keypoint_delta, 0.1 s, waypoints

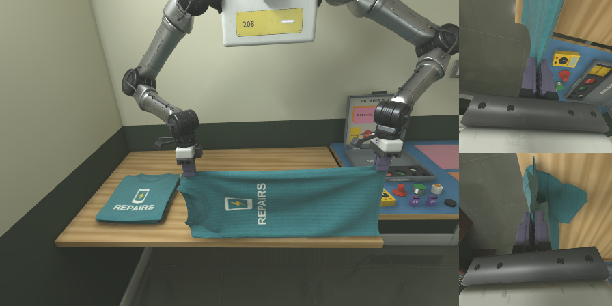R -160 461 768, -1 100 -5, 3 5 100, 4. L 464 462 748, -1 100 -5, 3 5 100, 4. Base. Camera 1497, -3 46 89, 100 6 0

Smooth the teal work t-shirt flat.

R500515516500499489501501497 L501514516501501497500499488 B500500500
